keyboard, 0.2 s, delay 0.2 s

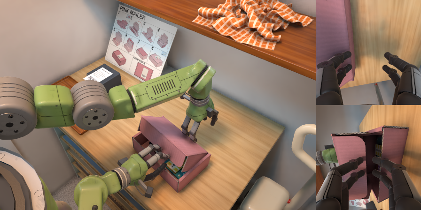R 7 673 423, 69 37 62, -27 93 -25, 20, tips 18 -19 145, 18 17 146, -18 17 146, -18 -17 146. L 151 679 553, 14 99 6, 73 -14 67, 78, tips 18 45 146, 18 -49 147, -18 -50 147, -18 45 147. Base. Camera 1580, 0 71 70, 100 0 0

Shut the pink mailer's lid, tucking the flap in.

R> a3 f3 s1 k1 j1 z18 thumb 0 -2 1 index 0 3 1 middle 0 2 1 ring 0 -1 0 L> a5 r3 s5 z10 index 0 2 0 middle 0 1 0
